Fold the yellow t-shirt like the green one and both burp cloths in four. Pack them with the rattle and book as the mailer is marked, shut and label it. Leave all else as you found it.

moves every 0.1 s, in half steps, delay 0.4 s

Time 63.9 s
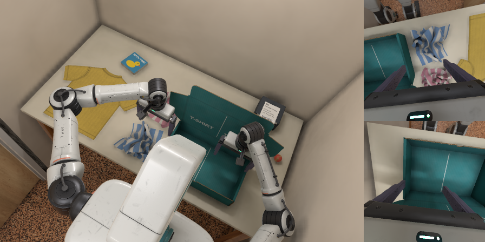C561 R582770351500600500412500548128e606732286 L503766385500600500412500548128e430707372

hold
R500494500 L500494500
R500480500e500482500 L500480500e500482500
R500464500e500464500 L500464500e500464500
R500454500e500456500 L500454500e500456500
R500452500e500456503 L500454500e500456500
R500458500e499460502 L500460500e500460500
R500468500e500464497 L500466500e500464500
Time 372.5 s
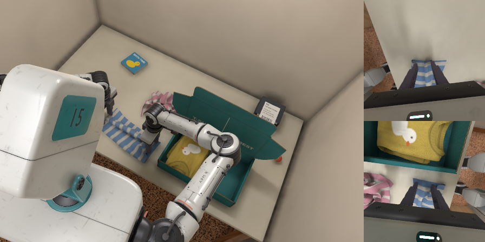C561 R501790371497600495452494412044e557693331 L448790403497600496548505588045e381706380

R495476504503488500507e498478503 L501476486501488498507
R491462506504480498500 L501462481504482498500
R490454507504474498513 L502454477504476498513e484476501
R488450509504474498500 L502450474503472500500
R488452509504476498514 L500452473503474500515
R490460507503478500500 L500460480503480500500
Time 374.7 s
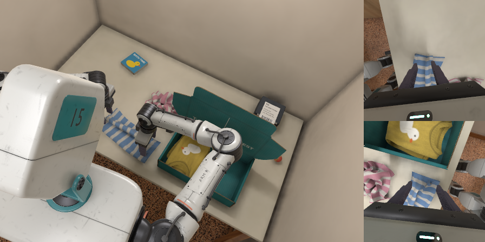C561 R497783369500600500460500408083e556688332 L450783400500600501540500591043e378703379

R500518500 L500520500
R500516500 L500518500
R500512500 L499510502
R500506500500500500503 L499508502500500500506
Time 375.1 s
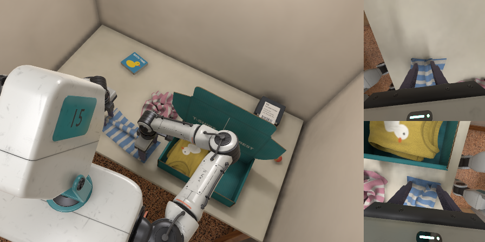C561 R497792367500600500452500412083e555692332 L449792402501600501548499588043e379707379

R500506503 L500508503e506496502
R500506503500500500507 L502508507498500499513
R502506504 L503508510
R503506502500500500505 L501508506499500502507
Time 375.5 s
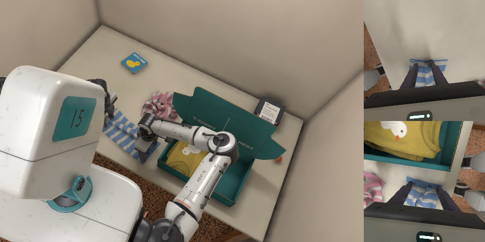C561 R497795367500600500452500412082e555694332 L449795402501600502548498588042e379708379

R504506505 L502508507499500502500
R504506505500500500503 L502508507499500502507
R504506505 L504508511
R504506505 L503508510
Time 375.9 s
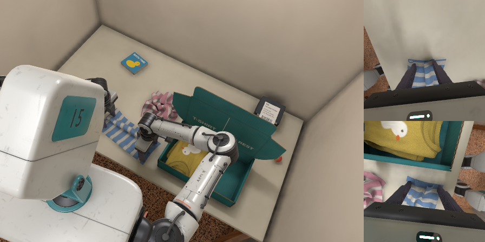C561 R498795368500600500452500412094e555694332 L450795403501600502548498588063e381707379

L502508507
hold
hold
R503506502500500500503 L502508504498500499507
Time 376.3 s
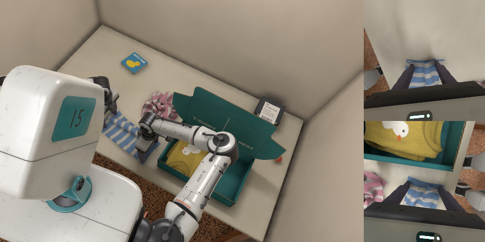C561 R498795368500600500452500412097e555694332 L451795404500600500548500588070e383708379

R505506504500500500507 L504508508498500499514
R506506505 L506508509
L504508508500500500521
R503506502 L502508507
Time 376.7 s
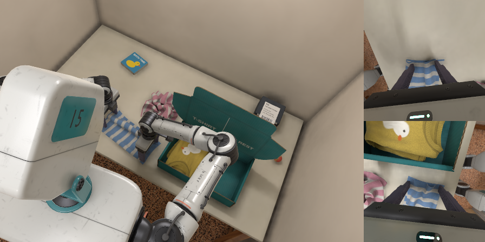C561 R498795369500600500452500412097e555694332 L451795405500600500548500588070e383708379

L501508508500500500507
L501508508
L502508507499500502503
L502508507
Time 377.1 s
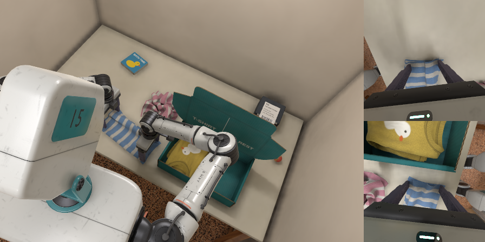C561 R499795369500600500452500412104e555694332 L452795406500600500548500588090e385708380

hold
hold
R503504500 L499506502
hold
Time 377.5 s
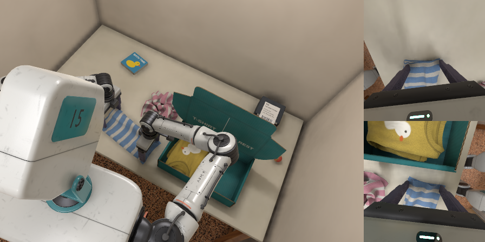C561 R499795369500600500452500412104e555694332 L453795408500600500548500588100e386708380

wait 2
R503494500 L499496502
R502480501500498500494 L498482499500498500495
R500466503500494500500 L500468497500494500500
R500458507500488500478 L498458489500488500480
R501460526500478500500 L497458468498476499500
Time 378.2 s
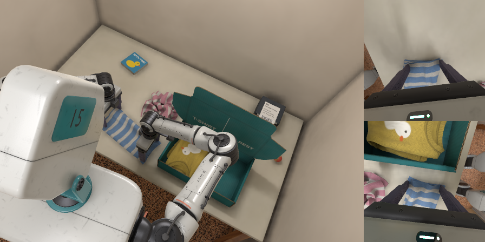C561 R499794369500600500452500412104e555694332 L453795408500600500548500587100e386708380

R500464544499468502480 L492462444498468499483
R496468556500464503500 L492468430500464497500e466486495
R493474557502462501495 L497474426500462497496
R488482546502462501500e473494517 L505484439498462499500
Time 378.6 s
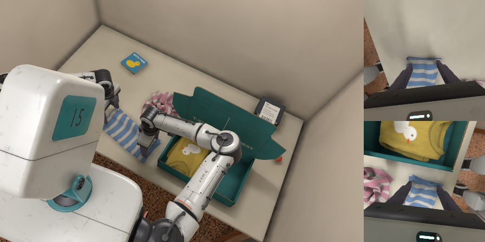C561 R499786372500600500461500408082e556690332 L452786405500600500539500592080e383705380

R482490534502464501500e473494517 L511492458497464500500
R481496529502464501500 L517494467498464499500
R481496523500462500500 L518496469498464499500
R479496519500462500500 L519496474498464499500
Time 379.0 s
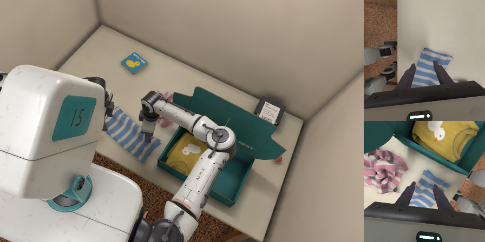C561 R498780383498600500485500401060e552689334 L452780391502600501515499599060e377703379

R479498519502464501500 L519498477500462500500
R479498519500464503500 L521498478500462500500
R478498516499464502500 L521500481500464497500
R479502515500464500500 L521502485500464497500
